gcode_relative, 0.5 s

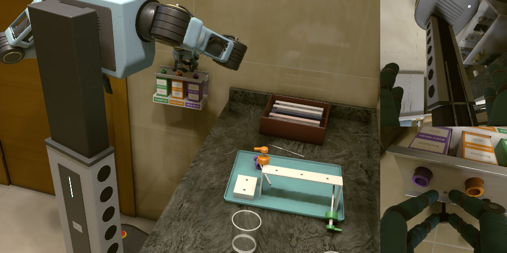R 512 32 965, 55 12 -83, -42 90 -15, 12, tips 18 -14 131, 19 14 131, -19 13 131, -19 -13 130. L 156 229 924, -41 -39 -82, 54 -83 13, 112, tips 19 66 131, 19 -66 131, -19 -66 131, -19 66 131. Base. Camera -816 -959 1644, 69 51 -51, 60 -80 1

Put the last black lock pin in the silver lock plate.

T1 G91 G1 X1.5 Y-0.1 Z-0.5 A3.7 B-0.1 C-2.4 S12.1
